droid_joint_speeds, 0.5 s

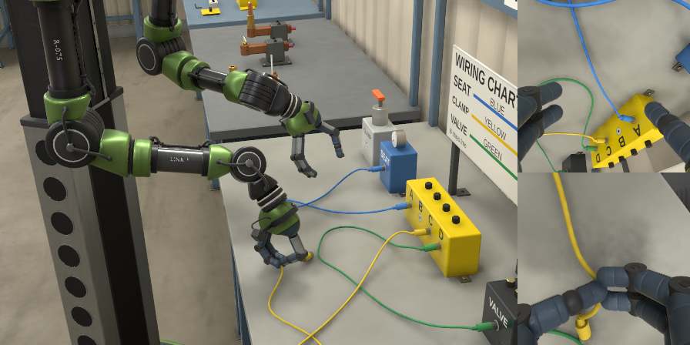R joints -25 -10 91 -29 -50 -131, 427 -101 19, 0 1 -100, -98 18 0, 0, tips 0 -6 129, 12 3 130, -12 4 130. L joints -22 -23 113 -54 -62 -80, 438 182 133, 47 -5 -88, 53 82 24, 75, tips 0 47 146, 12 -46 147, -12 -45 147. Torso joints 827. Base. Camera 872 -1231 849, -35 82 -45, 93 37 -5

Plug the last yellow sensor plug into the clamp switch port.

[0.14, -0.07, 0.01, 0.11, 0.15, -0.21, 1.00, 0.000, 0.000, 0.000, 0.000, 0.000, 0.000, 0.000, 0.000, 0.000, 0.00, 0.00, 0.00, 0.00, 0.00, 0.00, 0.40, 0.000, 0.000, 0.000, 0.000, 0.000, 0.000, 0.000, 0.000, 0.000, 0.000, 0.000, 0.000, 0.000]
